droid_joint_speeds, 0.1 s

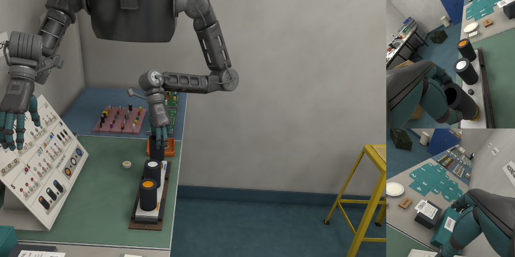R joints 45 12 -24 85 14 -88 22, 679 -162 1163, 0 0 -100, 100 0 0, 96, tips 15 -12 123, 21 106 124, 4 106 125, -13 107 122. L joints -2 28 -47 127 -19 -97 76, 356 134 967, 0 -1 -100, -89 -47 1, 49, tips 15 -13 124, 24 -77 125, 6 -76 125, -10 -43 56. Torso joints 528. Base. Camera 1442 264 1626, -88 0 -48, -3 100 5

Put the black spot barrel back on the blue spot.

[0.00, 0.00, 0.00, -0.01, 0.00, 0.00, 0.00, 0.00, 0.000, 0.000, 0.000, 0.000, 0.000, 0.000, 0.000, 0.000, 0.000, 0.000, 0.000, 0.000, -0.05, 0.00, -0.02, -0.13, -0.04, 0.15, 0.07, 0.65, 0.000, 0.000, 0.000, 0.000, 0.000, 0.000, 0.000, 0.000, 0.000, 0.000, 0.000, 0.000, 0.000, 0.000, 0.000, 0.00]
